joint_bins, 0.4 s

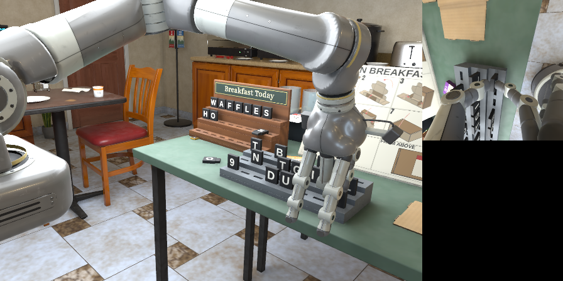R joints -11 68 -82 105 62 92 61, 546 -361 65, 32 -2 -95, -95 5 -32, 7, tips 0 -17 176, 30 119 161, 0 14 178, -30 119 162. Torso joints 652. Base. Camera -73 -571 340, 72 63 -29, 66 -75 1

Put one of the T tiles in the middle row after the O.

126 120 122 125 116 132 132 0 128 128 128 128 124 131 128 128 128 128 124 131 128 128 128 128
